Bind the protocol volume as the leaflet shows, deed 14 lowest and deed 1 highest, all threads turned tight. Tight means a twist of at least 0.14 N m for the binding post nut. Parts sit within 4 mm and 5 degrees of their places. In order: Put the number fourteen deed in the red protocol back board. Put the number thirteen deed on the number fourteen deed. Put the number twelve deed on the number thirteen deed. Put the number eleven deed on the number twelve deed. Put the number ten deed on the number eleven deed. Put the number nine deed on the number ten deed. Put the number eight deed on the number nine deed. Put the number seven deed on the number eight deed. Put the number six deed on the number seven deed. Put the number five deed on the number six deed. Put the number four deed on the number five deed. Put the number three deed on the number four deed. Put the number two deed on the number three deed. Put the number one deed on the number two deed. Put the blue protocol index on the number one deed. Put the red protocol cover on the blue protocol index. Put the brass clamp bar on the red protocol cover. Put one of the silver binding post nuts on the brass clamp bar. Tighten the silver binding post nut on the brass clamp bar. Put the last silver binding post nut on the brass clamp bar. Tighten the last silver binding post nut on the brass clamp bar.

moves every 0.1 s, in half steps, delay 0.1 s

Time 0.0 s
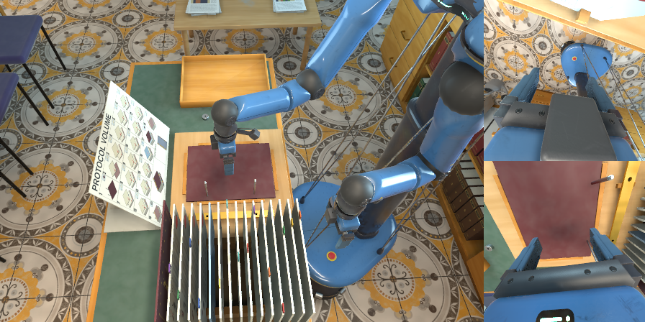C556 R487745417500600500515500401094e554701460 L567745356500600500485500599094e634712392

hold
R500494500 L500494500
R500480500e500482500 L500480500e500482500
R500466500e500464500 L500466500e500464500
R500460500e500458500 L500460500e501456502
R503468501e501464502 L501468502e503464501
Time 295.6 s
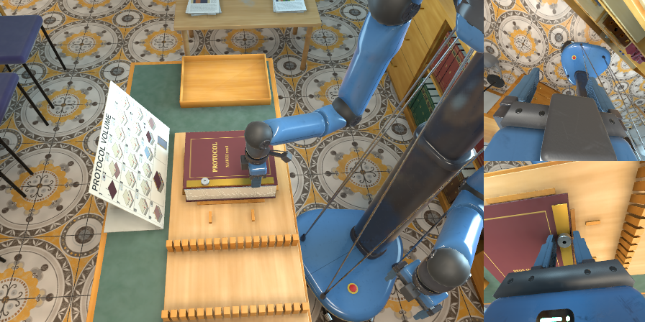C556 R510748400500600500520500402034e580706436 L601736307500600500453500588094e653703363

R500500500500392500500
R502500499500392500500
R502498499500392500500
R500498500500392500500
R501500502500392500500
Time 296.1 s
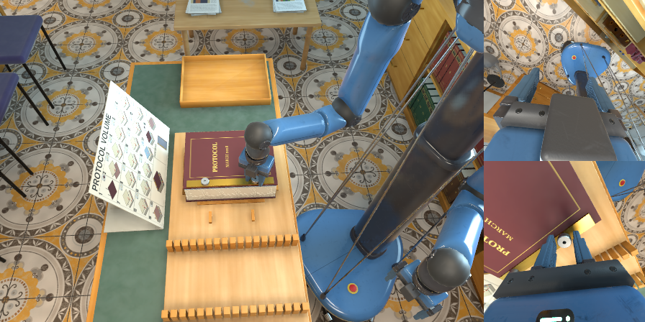C556 R510748400500600500597500477034e579706436 L601736307500600500453500588094e653703363

R501500502500392500500
R500500500500392500500
R500500500500392500500
R500500500500394500500
R500500500500394500500
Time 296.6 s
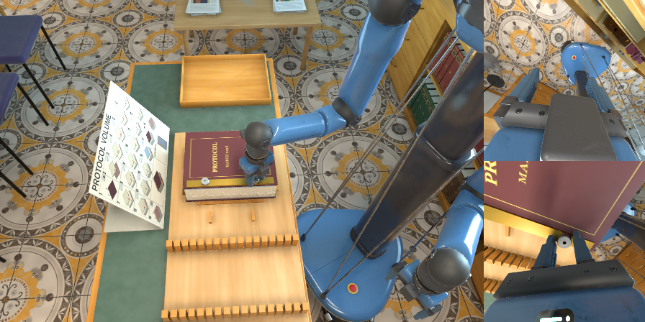C556 R510748400500600500569500572034e580706436 L601736307500600500453500588094e653703363

R500498500500392500500
R500498500500392500500
R500500500500400500500
R500500500500438500500
R500500500500478500500
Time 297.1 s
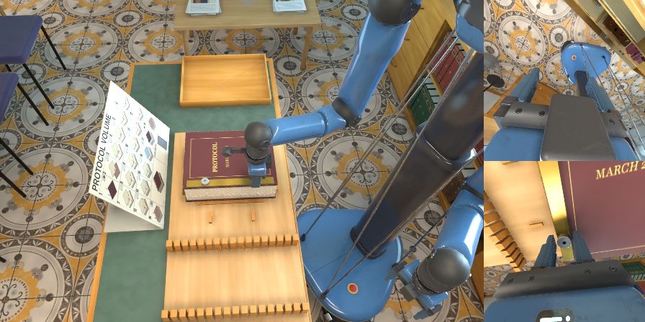C556 R510748400500600500481500598034e579706436 L601736307500600500453500588094e653703363

hold
R500500500500500500466
hold
hold
hold
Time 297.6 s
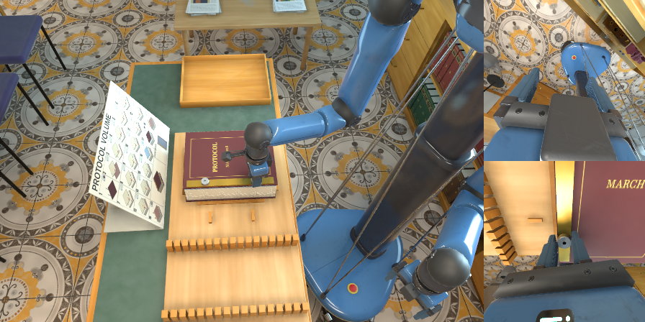C556 R510749400500600500477500597025e579706436 L601736307500600500453500588094e653703363

hold
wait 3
R500498500500546500500
R500498500500592500500
R500498500500608500500
R500498500500608500500
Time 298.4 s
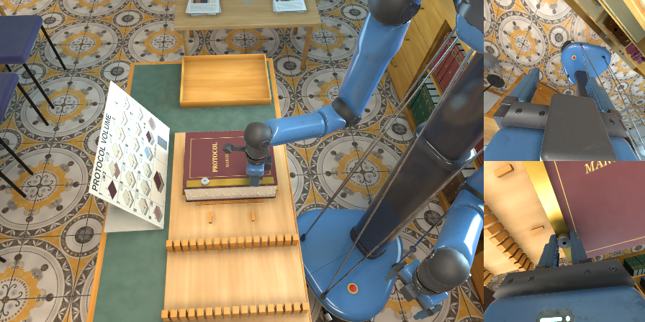C556 R510749400500600500531500595025e579706436 L601736307500600500453500588094e653703363

R500498500500608500500
R500498500500608500500
R500498500500608500500
R500498500500608500500
R500498500500608500500
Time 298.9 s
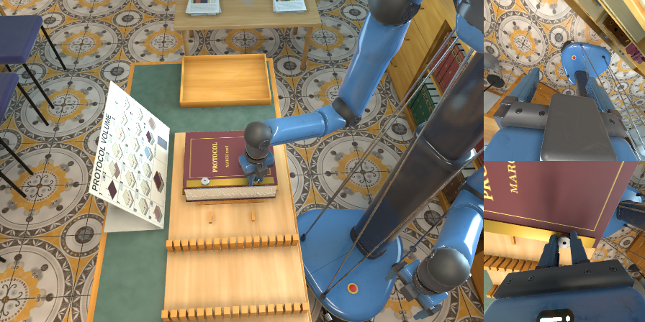C556 R510749400500600500598500522025e580706436 L601736307500600500453500588094e653703363

R499498498500608500500
R499498498500608500500
R499498498500608500500
R499498498500608500500
R497498499500608500500
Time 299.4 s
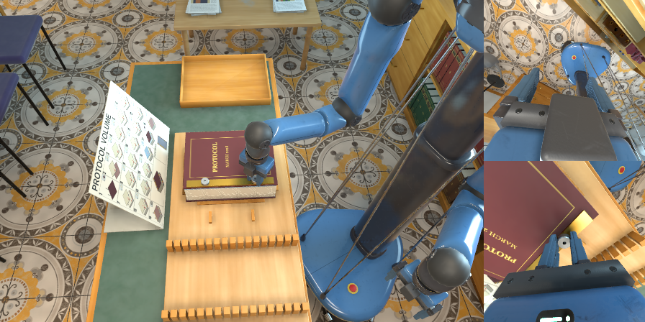C556 R510749400500600500568500427025e580706436 L601736307500600500453500588094e653703363

R497498499500608500500
R497498499500608500500
R498498501500608500500
R498498501500608500500
R498498501500608500500
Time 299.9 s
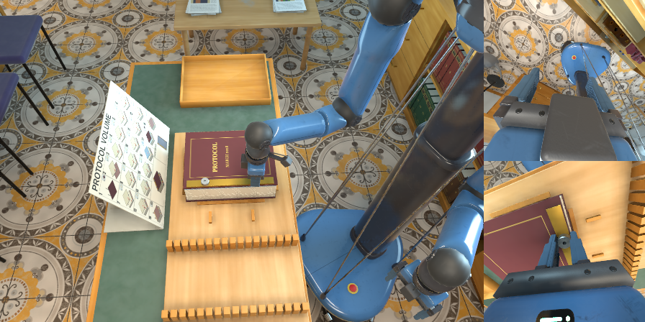C556 R510749400500600500472500404025e580706436 L602736307500600500453500588094e653703363

R498498501500608500500
R498498501500608500500
R498498501500608500500
R498498501500608500500
R498498501500608500500
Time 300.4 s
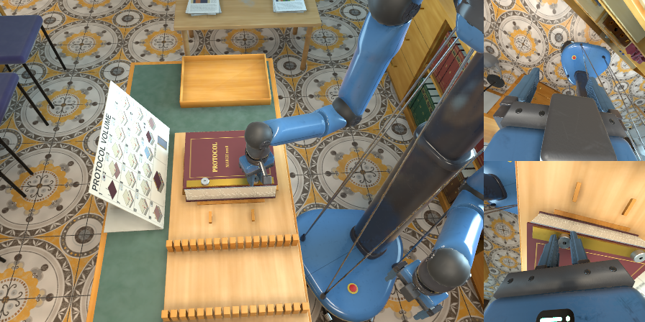C556 R510749400500600500403500474025e580706436 L601736307500600500453500588094e653703363

R498498501500608500500
R499498503500608500500
R499498503500608500500
R501498502500602500510
R501498502500562500509
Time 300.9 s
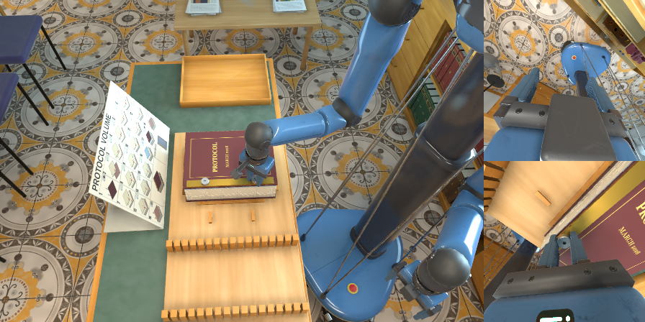C556 R510749400500600500427500569025e580706437 L601736307500600500453500588094e653703363

R501498502500520500500
hold
R500498500500492500500
R500500500500454500500
R500500500500414500500
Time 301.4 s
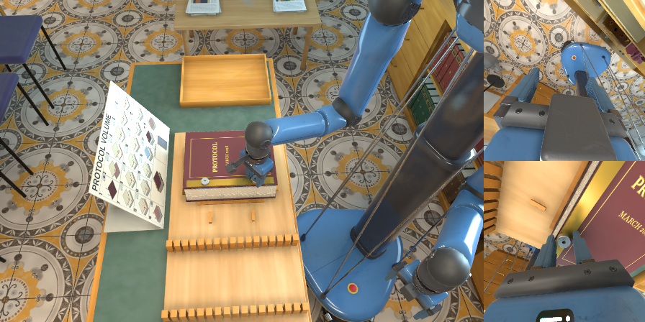C556 R510748400499600500423500564034e580706436 L601736307500600500453500588094e653703363

R500500500502396499500
R500500500502392499500
R500500500499392498500
R502498499499392498500
R502498499500392500500
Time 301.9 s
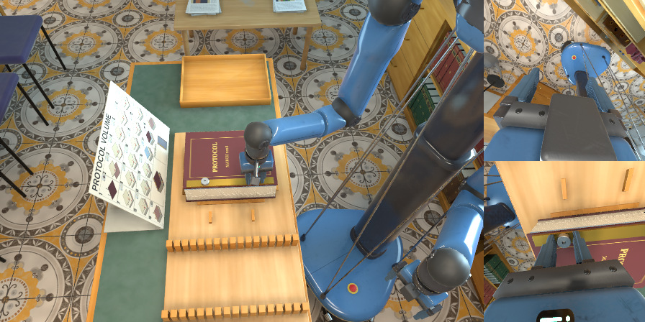C556 R510748400500600500405500468034e579706436 L601736307500600500453500588094e653703363

R500500500500392500500
R500500500500392500500
R500500500500392500500
R501500502500392500500
R501500502500392500500
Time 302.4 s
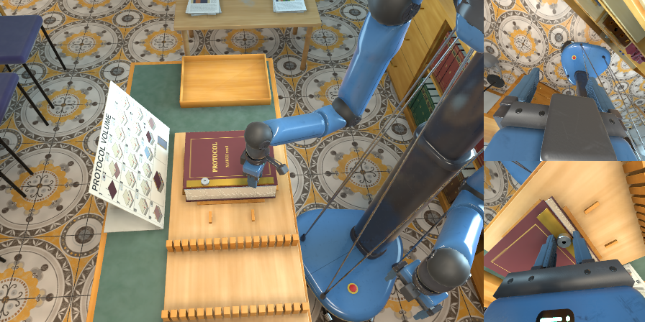C556 R510749400500600500479500402034e580706436 L601736307500600500453500588094e653703363

R500498500500392500500
R500498500500392500500
R500500500500392500500
R500500500500392500500
R500500500500392500500
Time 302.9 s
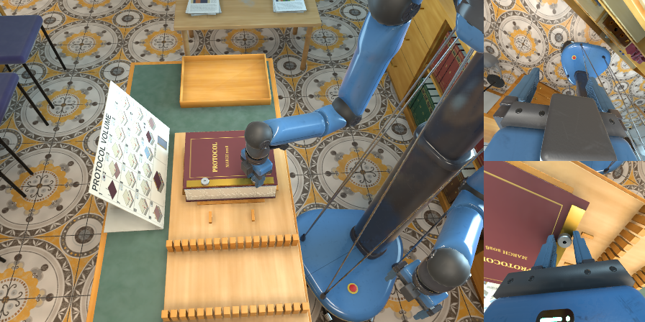C556 R510748400500600500573500432034e580706436 L601736307500600500453500588094e653703363

R500500500500392500500
R500500500500392500500
R500498500500392500500
R500498500500392500500
R500500500500392500500
